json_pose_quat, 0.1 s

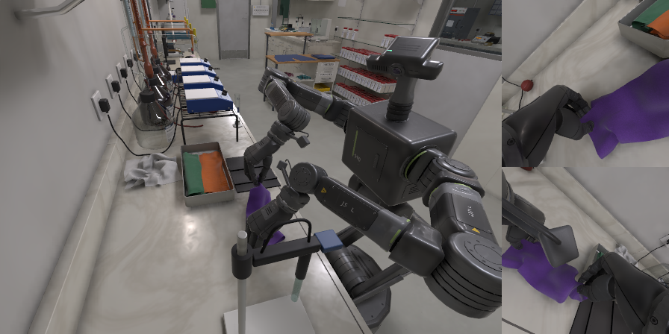R 492 2 87, 1 0 -100, 100 4 1, 0, tips 16 37 126, 21 53 126, 3 49 127, -12 47 122, -28 49 109. L 528 173 20, -2 0 -100, -100 -6 2, 15, tips 15 -32 124, 21 -63 125, 4 -61 125, -13 -60 122, -28 -64 110. Base. Camera 675 561 547, -23 -79 -57, -96 26 2
{"right": {"position": [0.492, 0.002, 0.087], "rotation": [0.004, 0.692, 0.722, 0.006], "gripper": 0.000, "thumb": [0.016, 0.037, 0.126], "index": [0.021, 0.053, 0.126], "middle": [0.003, 0.049, 0.127], "ring": [-0.012, 0.047, 0.122], "little": [-0.028, 0.049, 0.109]}, "left": {"position": [0.528, 0.173, 0.020], "rotation": [0.009, 0.727, -0.687, -0.007], "gripper": 0.015, "thumb": [0.015, -0.032, 0.124], "index": [0.021, -0.063, 0.125], "middle": [0.004, -0.061, 0.125], "ring": [-0.013, -0.060, 0.122], "little": [-0.028, -0.064, 0.110]}, "base": [0.000, 0.000, 0.000]}

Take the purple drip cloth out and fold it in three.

{"right": {"thumb": [0.016, 0.054, 0.120], "index": [0.020, 0.044, 0.123], "middle": [0.004, 0.043, 0.124], "ring": [-0.012, 0.048, 0.122], "little": [-0.028, 0.050, 0.109]}, "left": {"position": [0.525, 0.174, 0.019], "gripper": 0.007, "thumb": [0.015, -0.036, 0.124], "index": [0.021, -0.059, 0.125], "middle": [0.004, -0.056, 0.125], "ring": [-0.013, -0.055, 0.122], "little": [-0.028, -0.058, 0.110]}}
